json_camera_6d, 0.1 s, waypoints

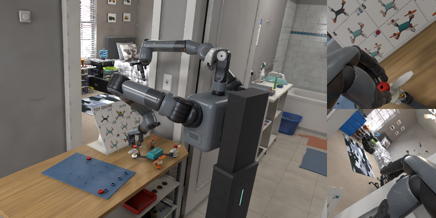R -139 -228 1746, 3 73 68, -26 -65 71, 96, tips 17 -13 122, 29 106 123, 6 107 125, -18 107 121. L -169 219 1615, -11 94 33, 81 27 -51, 17, tips 17 -30 123, 25 -62 124, 6 -64 124, -14 -43 56. Base. Camera 828, 8 -94 -32
{"right": {"position": [-0.139, -0.228, 1.746], "rotation": [-0.964, 0.204, -0.169, -0.263, -0.655, 0.709], "gripper": 0.096, "thumb": [0.017, -0.013, 0.122], "index": [0.029, 0.106, 0.123], "middle": [0.006, 0.107, 0.125], "ring": [-0.018, 0.107, 0.121]}, "left": {"position": [-0.169, 0.219, 1.615], "rotation": [0.572, -0.213, 0.792, 0.814, 0.272, -0.514], "gripper": 0.017, "thumb": [0.017, -0.030, 0.123], "index": [0.025, -0.062, 0.124], "middle": [0.006, -0.064, 0.124], "ring": [-0.014, -0.043, 0.056]}, "base": [0.000, 0.000, 0.000]}

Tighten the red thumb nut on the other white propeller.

{"right": {"position": [-0.139, -0.228, 1.746], "rotation": [-0.961, 0.217, -0.174, -0.275, -0.653, 0.705], "gripper": 0.096, "thumb": [0.017, -0.013, 0.122], "index": [0.029, 0.106, 0.124], "middle": [0.006, 0.107, 0.125], "ring": [-0.018, 0.107, 0.121]}, "left": {"position": [-0.170, 0.218, 1.615], "rotation": [0.825, -0.099, 0.556, 0.554, 0.340, -0.760], "gripper": 0.001, "thumb": [0.018, -0.047, 0.118], "index": [0.024, -0.055, 0.122], "middle": [0.006, -0.056, 0.121], "ring": [-0.013, -0.041, 0.058]}, "base": [0.000, 0.000, -0.001]}
